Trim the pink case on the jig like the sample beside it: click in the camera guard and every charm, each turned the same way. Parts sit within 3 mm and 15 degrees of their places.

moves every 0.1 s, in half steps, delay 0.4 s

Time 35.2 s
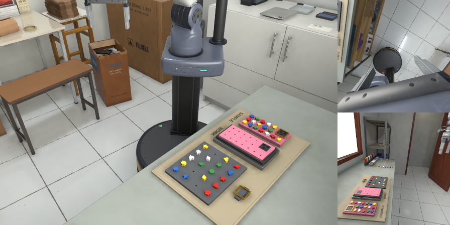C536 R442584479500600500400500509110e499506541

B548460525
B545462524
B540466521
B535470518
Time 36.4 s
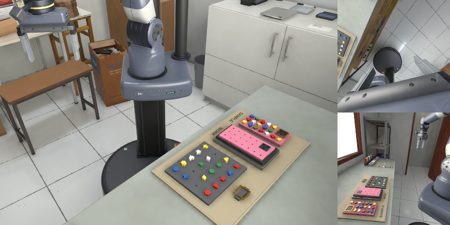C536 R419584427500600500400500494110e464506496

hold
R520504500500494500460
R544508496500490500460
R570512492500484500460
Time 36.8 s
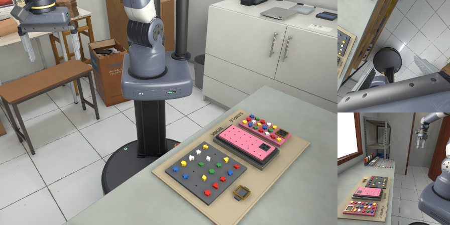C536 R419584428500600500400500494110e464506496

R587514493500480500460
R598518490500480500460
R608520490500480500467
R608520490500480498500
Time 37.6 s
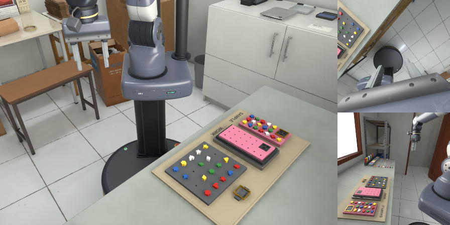C536 R453591424500600501405500469046e472504501

R608520490500480498500
R610520490500478498500
R608520490500478498500
R606520488500480498500
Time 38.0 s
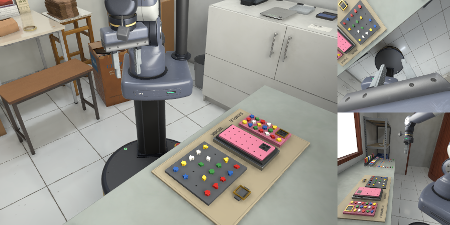C536 R476595421500600500411500455045e475504499

R608522488500480498500
R608520488500480498500
R608520488500480500500
R608520488500478500500
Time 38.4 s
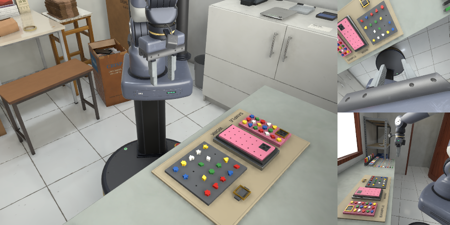C536 R497599419500600500418500443045e479505494

R608520490500478498500
R606520490500480498500
R606520488500480498500
R600520490500480498500
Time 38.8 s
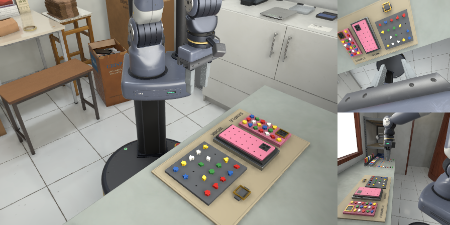C536 R520604417499600500428500431045e488509485

R592518492500480498500
R574514494500482498500
R552508494500486498500
R524502499
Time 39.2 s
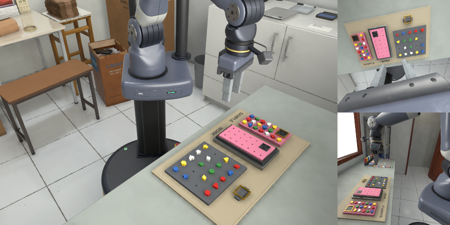C536 R546609414499600500441500420045e500514477

hold
R498498500
hold
hold
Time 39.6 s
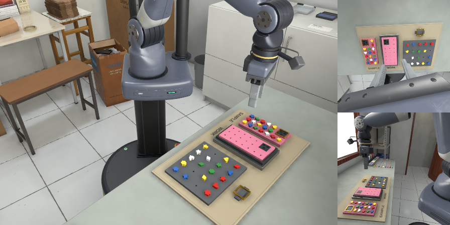C536 R556611413500600500447500415045e507519473

hold
R496498501
R495498503
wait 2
R498498500
hold
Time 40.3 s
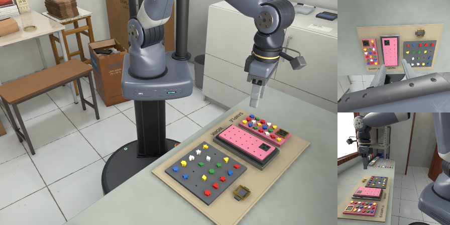C536 R556611413500600500447500415045e507519473

R494504493
R491514477500504500500
R486528458500508500500
R481540443500510500500
R477550433500510500500
R475558426500510500500
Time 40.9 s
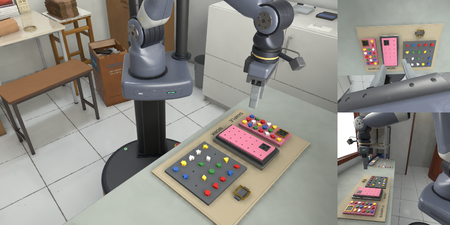C536 R555612411500600500446500416045e507520472

R477562425498512500500
R477566427498512500500
R479568433498510498500
R479572435498510498500
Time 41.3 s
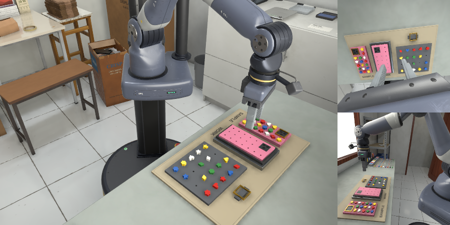C536 R550625394500600501439500421045e509528460

R481574443500512500500
R485574452500512500500
R488568464498510500500
R491554479498508498500
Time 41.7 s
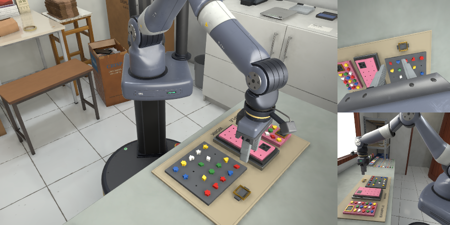C536 R546638381500600500434500425045e511541447

R496534491498506498500
R497512497
hold
R498498502500500500500
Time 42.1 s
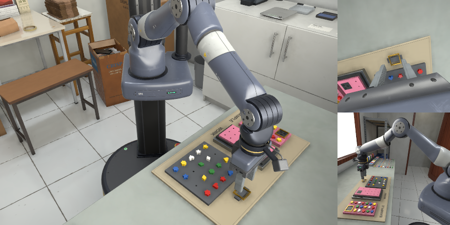C536 R544654372500600500428500431045e512554439

R498498502
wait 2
R498506502
R497514505
R497512505
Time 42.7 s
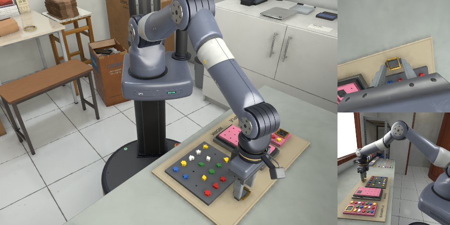C536 R544655372500600500427500432045e512555439

R498506502
R498502500
hold
hold
R498498502500500500460
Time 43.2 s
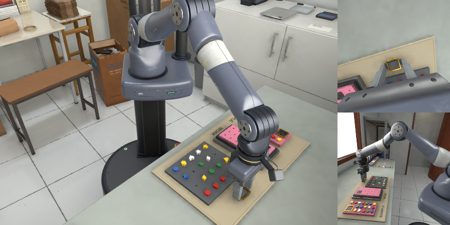C536 R544658372500600500427500432045e512556438

R498498502500500500460
R498498502500500500460
hold
hold
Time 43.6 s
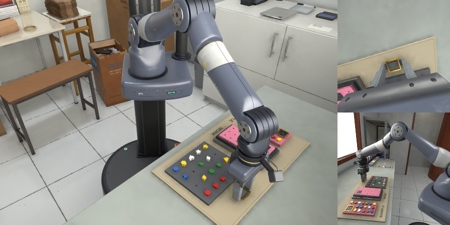C536 R544658372500600500427500432044e512556438

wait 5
R498484500
R501468504
R511450520
R523440540
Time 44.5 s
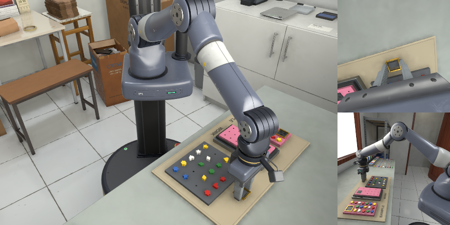C536 R544658372500600500427500432034e512556438

R541454565
R552480585
R558496594
R558498594
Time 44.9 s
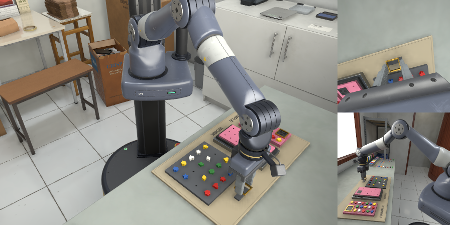C536 R547649376500600500427500432034e512549442

R558498594
R555500588
R542508568
R527516545502498500500
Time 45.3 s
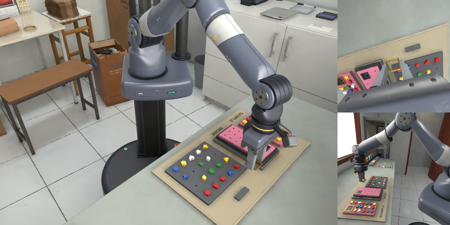C536 R559646395500600500427499432034e518541453

R514514524
hold
R498498502
hold
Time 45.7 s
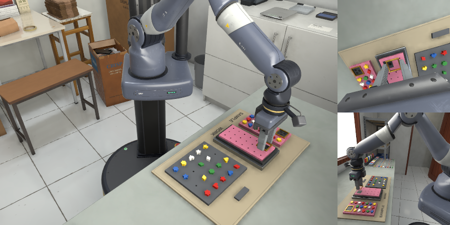C536 R569648410499600500427500431034e524538460

hold
hold
R498506500
R498514500
R498514500
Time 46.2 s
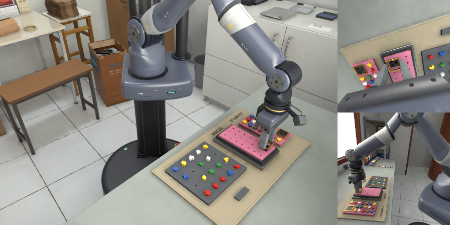C536 R569649411500600500428500431034e524538460

R498508500
hold
hold
R498506500
R498512502
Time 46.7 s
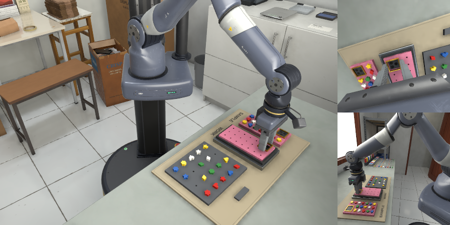C536 R569652411500600500428500431034e525540459

R498520502
R497526503
R497526503
R497524503500500500500
hold
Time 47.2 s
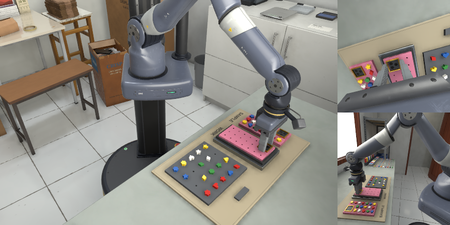C536 R569652411500600500428500431034e525540459

R497522503
R497520503
R498510502
R498502502500500500510
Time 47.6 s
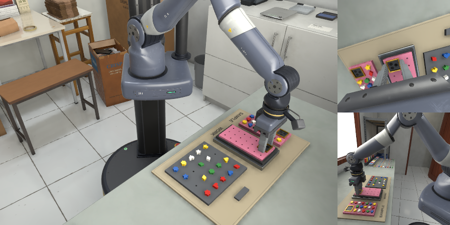C536 R569653411500600499428500431034e525540459

R498500502500500500504
R498496502
R498480502
R492466500
R461470490500492500500
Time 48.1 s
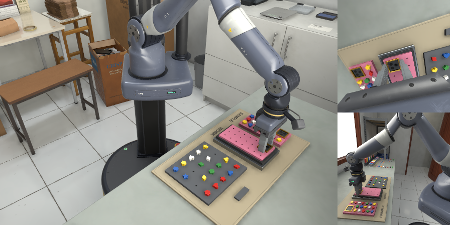C536 R569653411500600500428500431038e525540459

R426484480500484500484
R410494475500480500500
R408498475500478500500
R408506475500476500500
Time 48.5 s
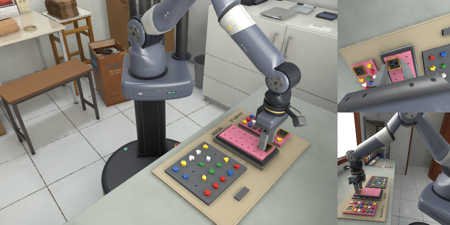C536 R568648411500600500428500430038e522537460

R413514479500478500500
R439526485500482500500
R463534492500484502500
R485524497500490502500
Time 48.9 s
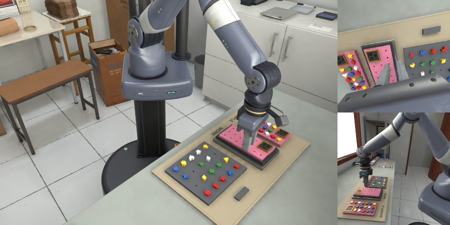C536 R547648405500600500442500419022e512532457

hold
hold
hold
hold
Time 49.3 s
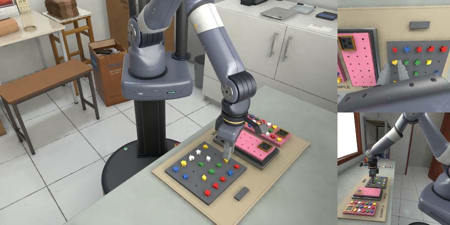C536 R538654402500600501451500413022e509534453

R497506503498498500500
R497514503498496500500
R497512503500496500500
R498506500
R498502500
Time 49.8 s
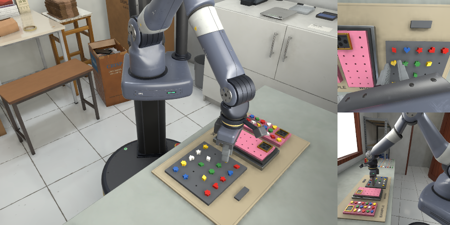C536 R538654402500600500452500412022e509534453

hold
R498498502500500498478
R498498500
R498498500500500500500
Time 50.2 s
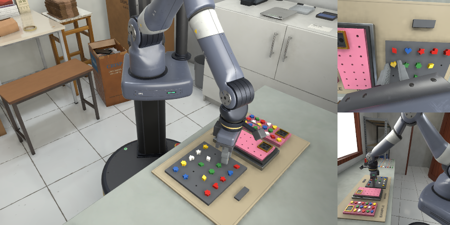C536 R538657402500600500454500411022e510535452

hold
hold
hold
R498486502
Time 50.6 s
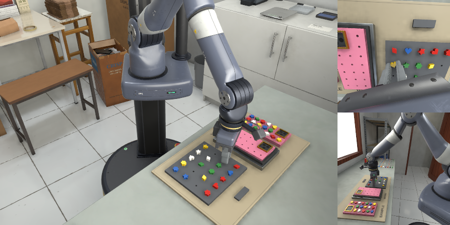C536 R538657402500600500454500411015e510535452

R501470504500502500500
R520452514500508500500
R541448528500516500500
R560462540500522500500
R570486546500524500500
